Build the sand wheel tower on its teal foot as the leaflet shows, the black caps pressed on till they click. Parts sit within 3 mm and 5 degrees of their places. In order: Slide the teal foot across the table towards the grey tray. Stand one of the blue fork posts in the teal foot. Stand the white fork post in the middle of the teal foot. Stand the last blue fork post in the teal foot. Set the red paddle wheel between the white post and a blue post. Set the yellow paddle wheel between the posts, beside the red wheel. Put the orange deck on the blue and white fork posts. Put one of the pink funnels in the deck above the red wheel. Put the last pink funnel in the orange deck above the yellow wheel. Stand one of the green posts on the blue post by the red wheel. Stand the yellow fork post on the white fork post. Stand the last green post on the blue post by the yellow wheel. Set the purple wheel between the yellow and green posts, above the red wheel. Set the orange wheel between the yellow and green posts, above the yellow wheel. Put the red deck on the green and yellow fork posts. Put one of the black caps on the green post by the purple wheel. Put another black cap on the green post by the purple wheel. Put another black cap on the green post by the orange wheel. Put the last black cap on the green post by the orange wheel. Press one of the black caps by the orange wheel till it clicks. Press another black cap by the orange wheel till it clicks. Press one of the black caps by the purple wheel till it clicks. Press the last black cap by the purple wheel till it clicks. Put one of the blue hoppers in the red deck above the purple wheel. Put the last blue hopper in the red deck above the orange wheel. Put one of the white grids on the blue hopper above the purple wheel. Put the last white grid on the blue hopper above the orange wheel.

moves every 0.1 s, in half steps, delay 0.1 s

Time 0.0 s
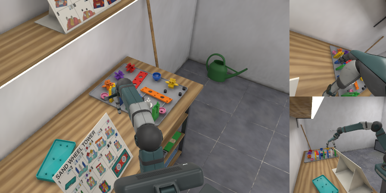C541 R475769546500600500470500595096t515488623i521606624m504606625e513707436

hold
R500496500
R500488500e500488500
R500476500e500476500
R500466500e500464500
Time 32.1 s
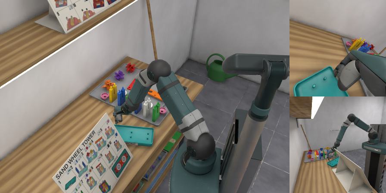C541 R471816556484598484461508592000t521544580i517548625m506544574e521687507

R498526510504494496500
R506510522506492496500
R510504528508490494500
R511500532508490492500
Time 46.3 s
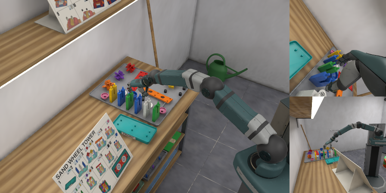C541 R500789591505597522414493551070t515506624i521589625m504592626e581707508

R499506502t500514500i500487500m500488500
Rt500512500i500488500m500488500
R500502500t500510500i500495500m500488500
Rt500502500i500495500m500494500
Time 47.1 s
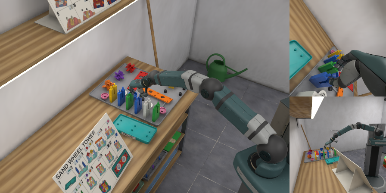C541 R500790591505597522414493551033t515523624i521570625m504571625e581708509

R500516500501498498500t500499500i499500500m500499500
R501532498t499496501i500503501
R500542497
R500542500m500501500
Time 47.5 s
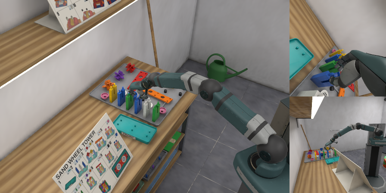C541 R500794591506597523414493550032t515523624i521570625m504570625e581710509

R500540500
R500536500
R500522500
hold
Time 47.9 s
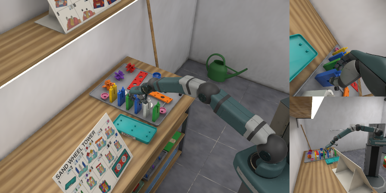C541 R500802591506597523414493550033t515523625i521570626m504571625e580716510

hold
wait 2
Rt500506500i500494500m500495500
hold
Rt500506500i500494500m500495500
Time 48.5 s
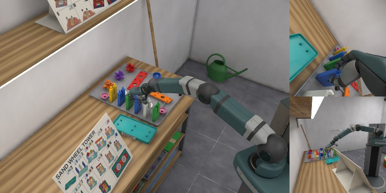C541 R500802591505597523414493550028t515525625i521568626m504568625e580716510

Rt500505500i500494500m500495500
Rt500504500i500494500m500495500
Rt500504500i500493500m500495500
Rt500500499i500498500m500495500
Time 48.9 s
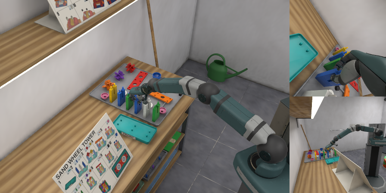C541 R500802591505597523414493550016t515530625i521561626m504562626e580716510

Ri500499499m500497500
Rt501510498i499493498m500498499
Rt502518495i499489496m500497498
Rt502523493i499486495m500495497
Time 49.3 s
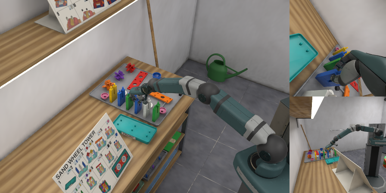C541 R500802591505597523414493550014t515531624i521559626m504560626e580716510

Ri499485495
R500490500m500494497
R500472500
R500454500i500485494
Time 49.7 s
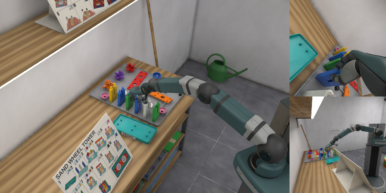C541 R500800591505597523414493550013t515532624i520559626m504560625e580714510

R501440498
R501428498
R500418500
R508416494
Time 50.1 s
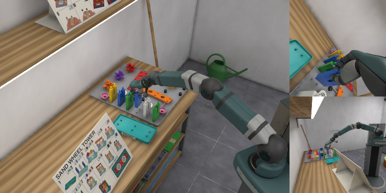C541 R500788591505597523414493550013t515531624i522558626m504560625e581708509

R519420487
R532430477
R542440468498502499500
R542454468
